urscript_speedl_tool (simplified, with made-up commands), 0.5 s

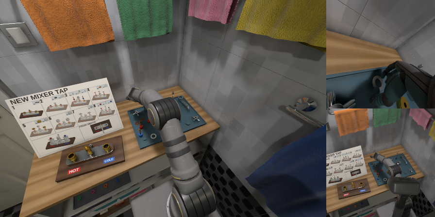R -95 601 629, 0 100 0, 54 0 84, 16, tips 14 19 91, 15 58 92, 5 37 58. Base. Camera 624, 0 69 72, 100 0 0

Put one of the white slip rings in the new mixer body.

speedl(in_tool([0.025, -0.268, -0.080, 0.01, 0.00, -1.12]), a=5)
rq_move(250)
set_thumb([0.000, 0.000, 0.000])
set_index([0.000, 0.000, 0.000])
set_middle([0.000, 0.000, -0.003])
set_base([0.000, 0.000, 0.000])
